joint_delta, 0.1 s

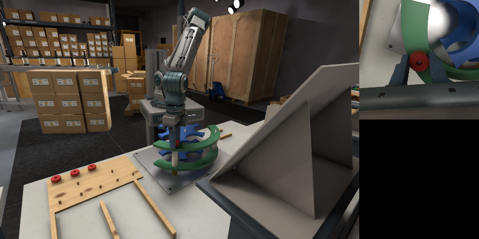R joints -18 40 -43 106 36 48 90, 539 -121 147, 0 1 -100, -72 70 0, 31. Torso joints 562. Base. Camera 1098 -338 470, -86 36 -36, 38 93 2

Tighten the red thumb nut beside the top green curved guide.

R505493508499488500474469 B500500500
